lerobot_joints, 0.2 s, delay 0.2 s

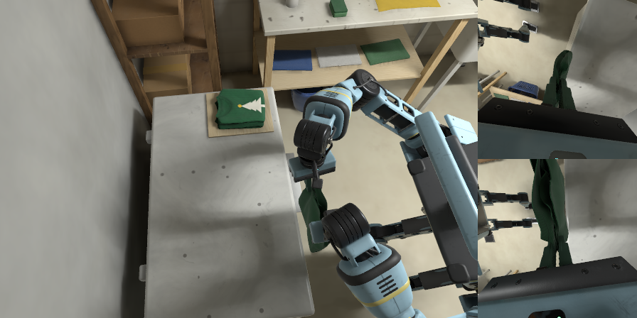R joints 154 26 -90 75 -54 103 -43, 527 -117 1084, -12 21 -97, 98 17 -8, 7. L joints 149 12 -77 69 118 -107 -20, 512 21 1098, -10 -20 -97, 99 4 -11, 7. Torso joints 286. Base. Camera 744 237 1940, -2 -48 -88, -100 9 -3
{"right_j1.pos": 154.2, "right_j2.pos": 26.0, "right_j3.pos": -90.0, "right_j4.pos": 74.7, "right_j5.pos": -53.9, "right_j6.pos": 103.2, "right_j7.pos": -42.7, "right_grip.pos": 7, "left_j1.pos": 149.0, "left_j2.pos": 12.5, "left_j3.pos": -76.8, "left_j4.pos": 69.0, "left_j5.pos": 118.0, "left_j6.pos": -106.6, "left_j7.pos": -20.2, "left_grip.pos": 7, "t1.pos": 285.8, "forward.pos": 0.0, "left.pos": 0.0, "turn_left.pos": 0.0}

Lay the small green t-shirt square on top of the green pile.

{"right_j1.pos": 154.6, "right_j2.pos": 33.3, "right_j3.pos": -88.3, "right_j4.pos": 84.4, "right_j5.pos": -51.4, "right_j6.pos": 104.1, "right_j7.pos": -42.1, "right_grip.pos": 4, "left_j1.pos": 150.1, "left_j2.pos": 11.9, "left_j3.pos": -76.3, "left_j4.pos": 76.8, "left_j5.pos": 121.5, "left_j6.pos": -102.9, "left_j7.pos": -8.3, "left_grip.pos": 5, "t1.pos": 287.2, "forward.pos": -0.2, "left.pos": 0.0, "turn_left.pos": 0.0}
